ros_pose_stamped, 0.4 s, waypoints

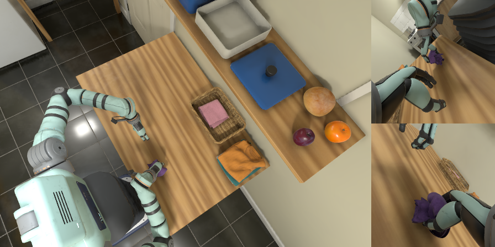R 369 27 44, 0 0 -100, 96 28 0, 19, tips 12 23 105, 17 55 105, 4 54 105. L 388 210 102, 0 0 -100, -17 99 0, 39, tips 12 -13 104, 18 -65 105, 3 -66 105. Base. Camera 345 -118 1221, 23 22 -95, 84 -54 8
right_pose: {position: {x: 0.3691, y: 0.0268, z: 0.0438}, orientation: {x: 0.599, y: 0.801, z: -0.002, w: 0.000}}
right_gripper: {position: 0.0186}
right_thumb: {thumb_x: 0.0123, thumb_y: 0.0232, thumb_z: 0.1047}
right_index: {index_x: 0.0174, index_y: 0.0546, index_z: 0.1053}
right_middle: {middle_x: 0.0035, middle_y: 0.0542, middle_z: 0.1055}
left_pose: {position: {x: 0.3881, y: 0.2097, z: 0.1018}, orientation: {x: 0.084, y: -0.996, z: 0.001, w: 0.000}}
left_gripper: {position: 0.0394}
left_thumb: {thumb_x: 0.0122, thumb_y: -0.0135, thumb_z: 0.1044}
left_index: {index_x: 0.0177, index_y: -0.0652, index_z: 0.1050}
left_middle: {middle_x: 0.0034, middle_y: -0.0657, middle_z: 0.1051}
base: {forward: 0.0000, left: 0.0000, turn_left: 0.000}

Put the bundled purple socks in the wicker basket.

right_pose: {position: {x: 0.3765, y: 0.0260, z: 0.0654}, orientation: {x: 0.599, y: 0.801, z: -0.002, w: 0.001}}
right_gripper: {position: 0.0178}
right_thumb: {thumb_x: 0.0123, thumb_y: 0.0243, thumb_z: 0.1047}
right_index: {index_x: 0.0173, index_y: 0.0544, index_z: 0.1053}
left_pose: {position: {x: 0.3880, y: 0.2095, z: 0.1018}, orientation: {x: 0.084, y: -0.996, z: 0.000, w: 0.000}}
left_gripper: {position: 0.0393}
left_thumb: {thumb_x: 0.0123, thumb_y: -0.0133, thumb_z: 0.1044}
left_index: {index_x: 0.0177, index_y: -0.0652, index_z: 0.1049}
base: {forward: 0.0000, left: -0.0002, turn_left: 0.000}
